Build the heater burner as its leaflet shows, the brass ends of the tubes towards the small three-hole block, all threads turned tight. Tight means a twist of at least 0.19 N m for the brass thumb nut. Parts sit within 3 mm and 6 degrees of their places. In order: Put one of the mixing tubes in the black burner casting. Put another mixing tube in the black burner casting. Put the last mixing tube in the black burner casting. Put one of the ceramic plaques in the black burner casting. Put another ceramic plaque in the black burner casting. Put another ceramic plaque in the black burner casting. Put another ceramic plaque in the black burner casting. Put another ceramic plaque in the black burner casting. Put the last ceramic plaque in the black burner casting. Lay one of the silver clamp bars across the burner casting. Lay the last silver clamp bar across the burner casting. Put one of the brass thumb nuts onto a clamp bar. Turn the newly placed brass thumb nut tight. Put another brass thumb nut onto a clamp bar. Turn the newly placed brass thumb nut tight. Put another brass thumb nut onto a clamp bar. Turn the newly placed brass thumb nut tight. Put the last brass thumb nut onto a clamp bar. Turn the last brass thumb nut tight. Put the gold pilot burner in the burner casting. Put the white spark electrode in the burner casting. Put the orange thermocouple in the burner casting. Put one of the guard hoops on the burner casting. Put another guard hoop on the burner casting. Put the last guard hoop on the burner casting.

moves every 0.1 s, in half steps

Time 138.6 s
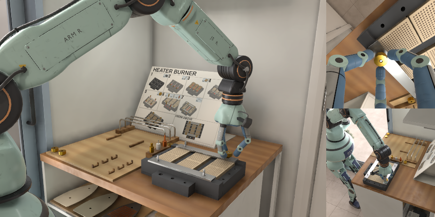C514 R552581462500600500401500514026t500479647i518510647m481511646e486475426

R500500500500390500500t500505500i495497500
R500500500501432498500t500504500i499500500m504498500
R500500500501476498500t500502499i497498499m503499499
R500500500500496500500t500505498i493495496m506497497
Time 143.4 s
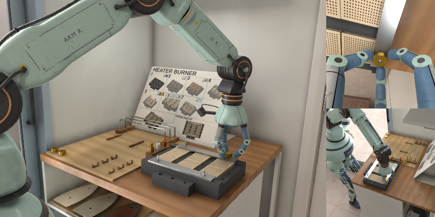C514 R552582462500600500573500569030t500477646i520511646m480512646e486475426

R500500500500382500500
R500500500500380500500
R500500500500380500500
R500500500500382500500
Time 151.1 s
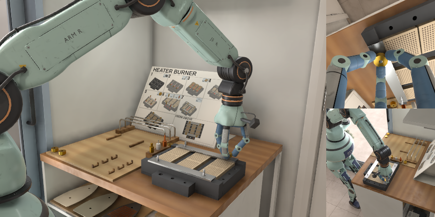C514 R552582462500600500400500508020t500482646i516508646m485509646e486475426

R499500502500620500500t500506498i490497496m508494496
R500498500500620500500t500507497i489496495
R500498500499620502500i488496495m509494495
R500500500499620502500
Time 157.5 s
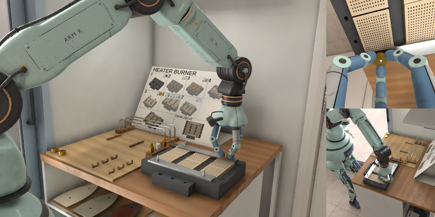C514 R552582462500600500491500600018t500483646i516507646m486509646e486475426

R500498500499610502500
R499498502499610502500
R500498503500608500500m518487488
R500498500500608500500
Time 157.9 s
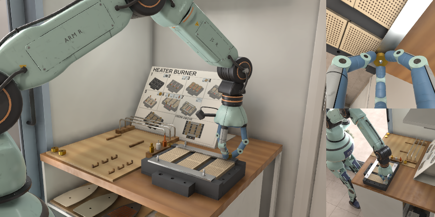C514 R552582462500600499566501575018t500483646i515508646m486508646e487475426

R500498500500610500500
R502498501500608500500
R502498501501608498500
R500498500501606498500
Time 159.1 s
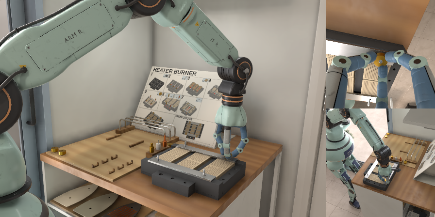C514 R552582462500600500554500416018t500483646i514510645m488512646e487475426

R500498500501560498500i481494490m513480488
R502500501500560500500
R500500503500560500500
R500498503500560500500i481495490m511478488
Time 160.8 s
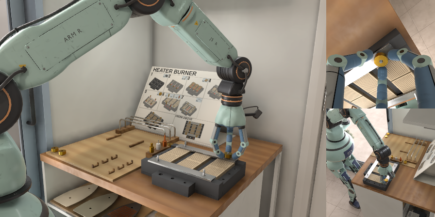C514 R552582462501600500475500403030t500477646i520512646m482514647e486475426

Rm498498500
R500496500
R493474502500494500500
R482452504500486500500t500499500m499500500
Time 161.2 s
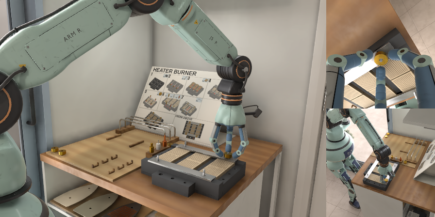C514 R551580463500600500476500403031t500476646i520512646m480512647e485474426

R453450508500464500500
R427464511499444502500
R414480516499432502500
R409496518500428500500
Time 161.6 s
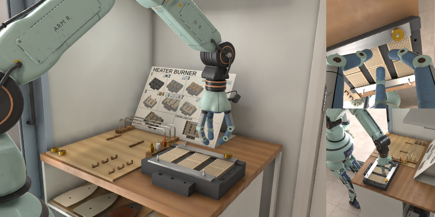C514 R538572465500600500513500401032t500476646i521512646m479512647e476463425

R408504519500428500500
R409506518500428500500
R409506518500428500500
R407506518499428502500
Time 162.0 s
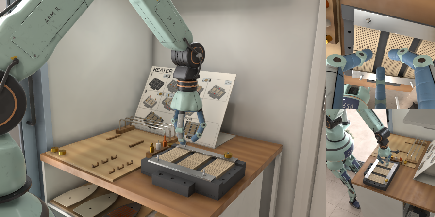C514 R517573469501600500564500423032t500476646i521512646m479512647e465456425

R408504516499430502500
R408506516500428500500
R410506518500428500500
R407506518499426502500
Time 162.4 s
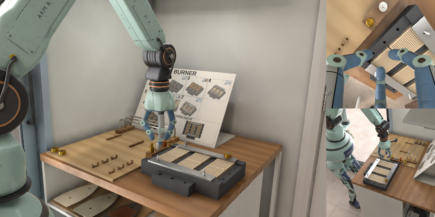C514 R497575473502600500594499467032t500476646i521512646m479512647e456451426

R407506518499426502500
R407506518499426502500
R407506518500428500500
R407506518500428500500
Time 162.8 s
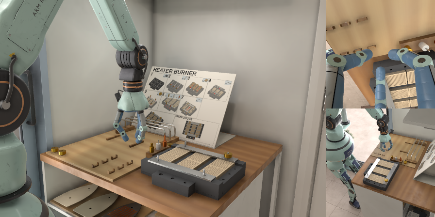C514 R477576477502600500598498522032t500476646i521512646m479512647e447448427

R408506516499428502500
R408504516499428502500
R410504518502428501500
R409506518502428501500
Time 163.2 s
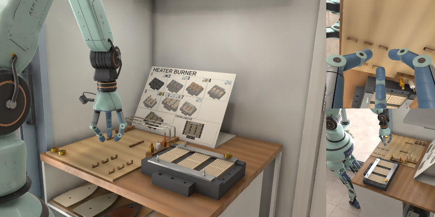C514 R457577481502600501572498570032t500476646i521512646m479512647e440447428

R407506518499428502500
R407506518499428502500
R407508518500428500500
R411508516500430500500
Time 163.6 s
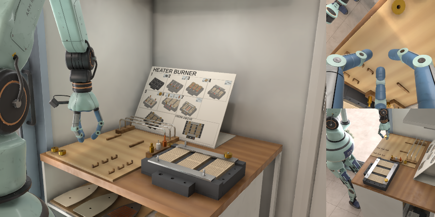C514 R437579485502600501525499597032t500476646i521512646m479512647e432447432

R414510516499430502500
R421516516499436502500
R442524512500454500500
R461528507500470500500
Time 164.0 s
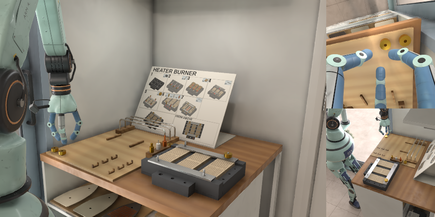C514 R420582489502600501479500598032t500476646i521512646m479512647e425449436

R480520502
R494508501500496503500
hold
R503500500500500500500
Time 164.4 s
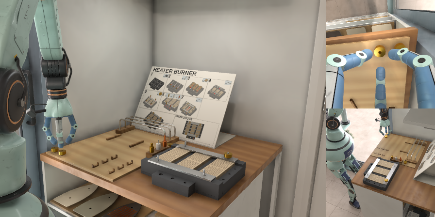C514 R418585489501600501472499596032t500476646i521512646m479512647e424451439

hold
hold
R500516500
R501532498
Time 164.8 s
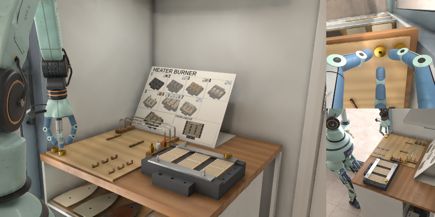C514 R418586489501600501472500596032t500476646i521512646m479512647e424452440

R500538500
R500536500
R500522500
hold
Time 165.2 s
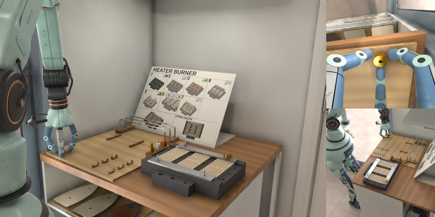C514 R418593489501600501472500596032t500476646i520511646m479512647e424455444

Ri501502501
Rt500505501i496498501m505497500
Rt500510500i492496500
Rt500507500i495498500
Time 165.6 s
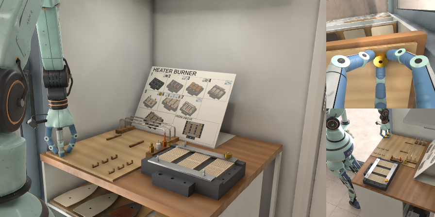C514 R418593489501600501472500596022t500482647i517509647m483510647e424455444

Rt500506500i495497500m505497500
Rt500502499i497498499m503498499
Rt500505497i493496496m507496496
Rt500509496i489493494m511494494
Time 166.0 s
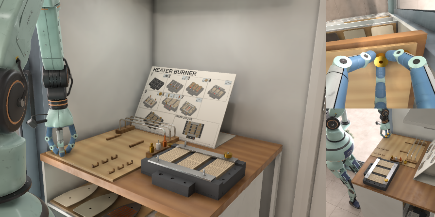C514 R418593489501600501472500596020t500483647i516509647m484509647e424455444

Rt500508496i490494494m510495495
Rm509495496
hold
hold
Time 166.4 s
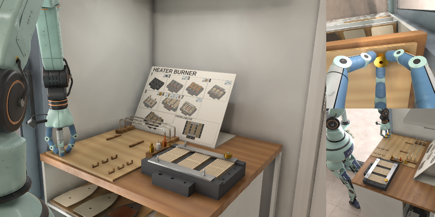C514 R418593489501600501472500596019t500483646i515509646m484509646e424455444

R513478500500494500500i490494495
R528458500500486500500
R555456498500474500500
R579464497500462500500t500508497m510495495
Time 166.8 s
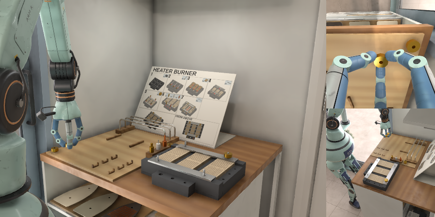C514 R427586489501600501458499591019t500483646i515509646m484509646e427452439

R594474498498454499500t500508496i489493494
R598482499498450499500
R602486497498448499500
R601488495500450500500
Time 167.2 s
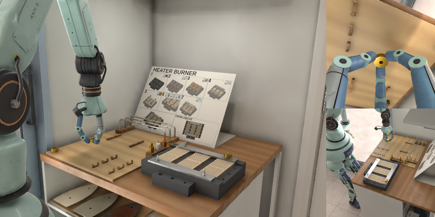C514 R448582488500600501428500570019t500483646i515509646m484509646e436450435

R602486497500448500500
R601486498500448497500
R601486498500448497500
R601488498500450500500
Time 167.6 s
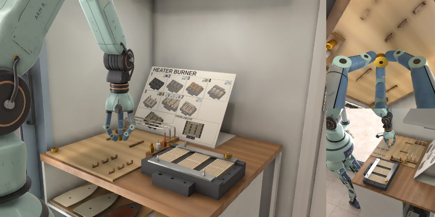C514 R470578487500600501407499537019t500483646i515509646m484509646e445451433

R601488498500450500500
R599488497500450497500
R599486497500448497500
R599486497501450498500
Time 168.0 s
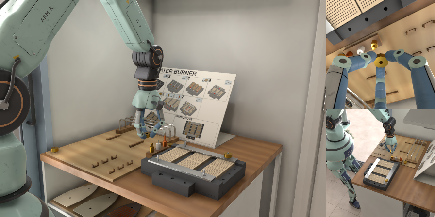C514 R492576486499600501400499500019t500483646i515509646m484509646e454454433

R602486497501450498500
R601488498500450500500
R595494499500452500500
R588500498501456498500
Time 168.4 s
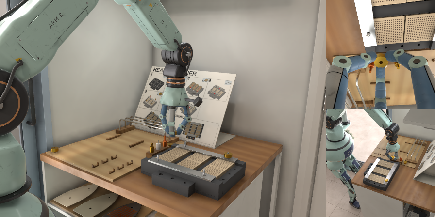C514 R514574485498600501407498464019t500483646i515509646m484509646e464460433

R565512498501466498500
R540522498501478498500
R521518499
hold
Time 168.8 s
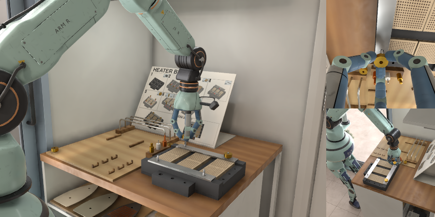C514 R522577485498600501412499452019t500483646i515509646m484509646e470466434

R498500499498500499500
hold
hold
R500504500
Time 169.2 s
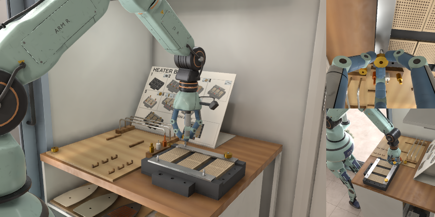C514 R522577485499600500413499452019t500483646i515509646m484509646e470466435

R500508500500500503500
R498510499
R500510500
R500510500
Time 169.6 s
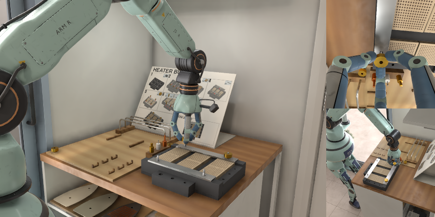C514 R521579485497600500413498452019t500483646i515509646m484509646e471467435

R500512500
R500508500
hold
hold
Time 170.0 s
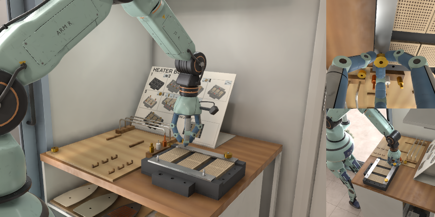C514 R521580485497600500413498452019t500483646i515509646m484509646e472468435

R500508500
R500514500500508500500
R500512500500550500500
R498504499500594500500
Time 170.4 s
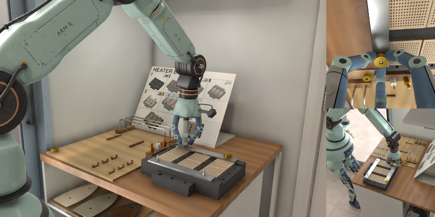C514 R522582485498600501403498475019t500483646i516508646m485509646e472468436

R498502499500616500500
R498504499499618502500
R498502499499618502500
R497502498500618500500
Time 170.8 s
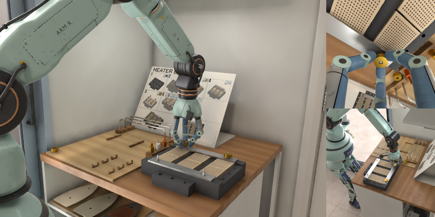C514 R521582485499600502419498559019t500483646i516508646m485509646e472467435

R496502499500618500500
R497502500500620500500
R497502500499620502500
R497502500502618501500
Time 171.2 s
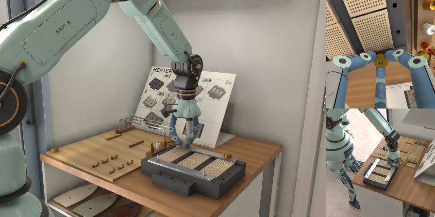C514 R521582485502600502495498600019t500483646i515508646m484509646e471467435

R497502500502620501500
R496502502500618500500
R498502503499620502500
R499502502499618502500t500508497m511494495
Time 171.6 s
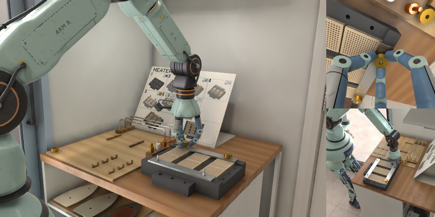C514 R521582485502600500575498567019t500483646i515508646m484509646e470467436

R499502502500620500500
R500502503500618500500
R500502503500618500500
R500502503500620500500
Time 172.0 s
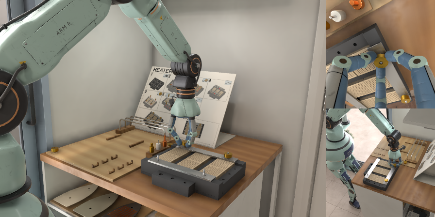C514 R521582485502600498599498484019t500483646i515508646m484509646e471468437

R500502503500618500500
R502502501500618500500
R502502501500620500500
R502502501500618500500
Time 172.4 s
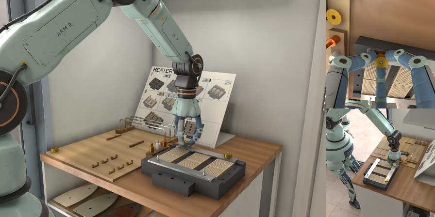C514 R521582485500600497550498413019t500484646i516508646m485510646e471469437

R502502501500618500500
R503502500500618500500t500506498i491495496m508495496
R501502498500618500500t500502499i497498499m503498499
R501502498500604500500t500499500i501501500m499501500
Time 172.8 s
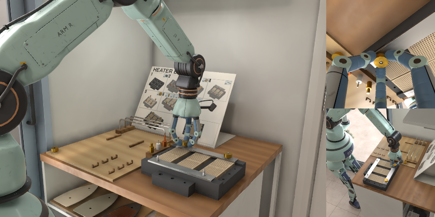C514 R521582485498600499465498406020t500482646i516508646m485509646e472469437

R500500500500520500500t500497500i502502500m497502500
R500500500502430501500t500497500i503502500m496502500
R500498500504390501500
R500496500504382501500m499501500
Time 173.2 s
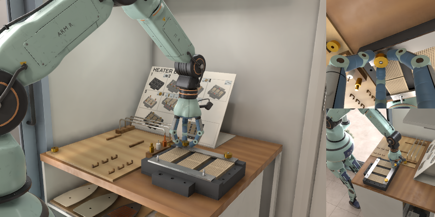C514 R521582485498600499512500401027t500479646i519510646m481512646e472469436

R500496500503380500500t500498500i501501500m499500500
R500496500503380500500
R500498500503382500500t500498500
R500500500502382501500i500501500
